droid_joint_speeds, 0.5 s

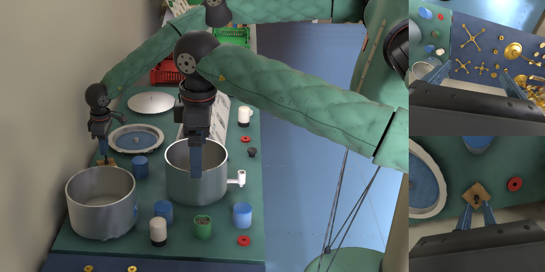R joints 87 8 -123 49 -69 62 -143, 997 -36 78, 0 0 -100, 0 100 0, 24. L joints 136 84 -122 109 98 -102 24, 615 620 501, 0 0 -100, 0 100 0, 110. Torso joints 730. Base. Camera 550 1469 1058, 5 -85 -52, -100 -6 0

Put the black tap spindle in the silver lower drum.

[-0.02, 0.00, 0.00, -0.01, -0.01, -0.01, 0.00, 0.78, 0.00, 0.00, 0.00, 0.00, 0.00, 0.00, 0.00, 0.00, 0.000, 0.000, 0.000, 0.000]
